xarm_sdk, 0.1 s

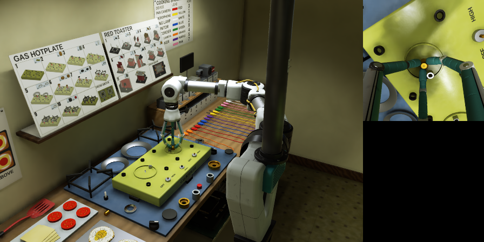R 564 -389 91, 0 0 -100, -53 85 0, 13, tips 0 -13 199, 13 4 200, -11 5 200. Base. Camera -216 776 914, 48 -76 -44, -85 -53 -1
arm.set_servo_cartesian([564.0, -388.6, 91.1, -179.9, 0.1, -147.9])
arm.set_gripper_position(65)
arm.move_thumb(0.0, -12.6, 199.2)
arm.move_index(13.5, 4.4, 199.8)
arm.move_middle(-11.3, 4.9, 199.7)
base.move(0.0, 0.0, 0.0)

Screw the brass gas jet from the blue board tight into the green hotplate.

arm.set_servo_cartesian([563.7, -388.0, 90.9, -180.0, 0.0, -148.6])
arm.set_gripper_position(3)
arm.move_thumb(0.0, -6.2, 197.7)
arm.move_index(-0.2, 4.9, 195.7)
arm.move_middle(-3.2, -1.5, 196.4)
